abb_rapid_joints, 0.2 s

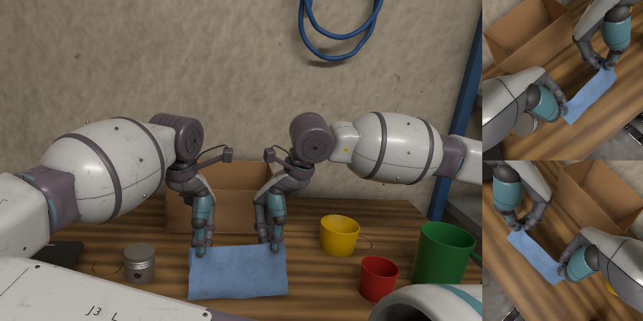R joints 129 8 -85 95 -94 84 -112, 612 252 976, -42 -4 -91, 83 37 -41, 0, tips 22 51 152, 30 70 154, 6 68 153. L joints -24 101 65 113 100 -79 24, 596 407 976, -43 -5 -90, -89 21 41, 0, tips 22 -51 152, 29 -71 154, 6 -67 153. Torso joints 330. Camera -117 417 1447, 93 -11 -35, -9 -99 7
T_ROB_R: MoveAbsJ [128.7,7.7,-85.0,95.3,-93.7,83.7,-112.0], vmax, fine, tool0;
T_ROB_R: g_MoveTo 0.0;
T_ROB_R: Set_thumb [22.2,50.9,152.0];
T_ROB_R: Set_index [29.6,69.8,154.4];
T_ROB_R: Set_middle [6.1,68.0,152.9];
T_ROB_L: MoveAbsJ [-24.2,101.2,65.0,113.1,100.0,-79.1,24.3], vmax, fine, tool0;
T_ROB_L: g_MoveTo 0.0;
T_ROB_L: Set_thumb [22.3,-50.8,151.9];
T_ROB_L: Set_index [29.5,-70.7,154.4];
T_ROB_L: Set_middle [6.1,-66.8,152.7];
Set_torso [329.7];

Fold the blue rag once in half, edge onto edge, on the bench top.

T_ROB_R: MoveAbsJ [127.1,7.0,-85.7,91.0,-93.7,82.8,-115.5], vmax, fine, tool0;
T_ROB_R: Set_thumb [23.2,59.8,148.8];
T_ROB_R: Set_index [29.4,61.3,151.2];
T_ROB_R: Set_middle [6.2,66.3,152.2];
T_ROB_L: MoveAbsJ [-29.1,103.9,67.0,109.0,100.1,-77.7,22.6], vmax, fine, tool0;
T_ROB_L: g_MoveTo 0.3;
T_ROB_L: Set_thumb [23.1,-59.8,148.8];
T_ROB_L: Set_index [29.1,-61.8,151.4];
T_ROB_L: Set_middle [6.1,-66.2,152.4];
